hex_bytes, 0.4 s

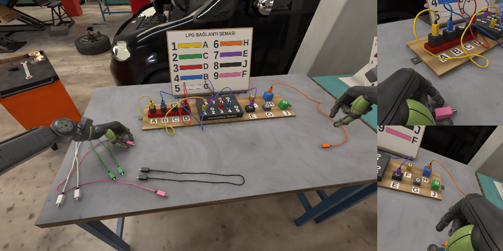R 425 338 363, -17 98 5, 24 0 97, 12, tips 15 28 124, 15 66 125, 6 44 74, -10 40 66, -21 39 60. L -242 538 438, 62 77 -15, -24 0 -97, 12, tips 15 -27 124, 15 -66 125, 6 -43 73, -10 -40 65, -21 -39 59. Base. Head 4 45. Camera 1376, 0 71 70, 100 0 0

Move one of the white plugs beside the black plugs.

800800800800800800E1380080080080080080080080080080080080080080080095A8095D67DB80082BE537FE80E80E8007F080E7FE7FE80C80180780D800800800800800800800800
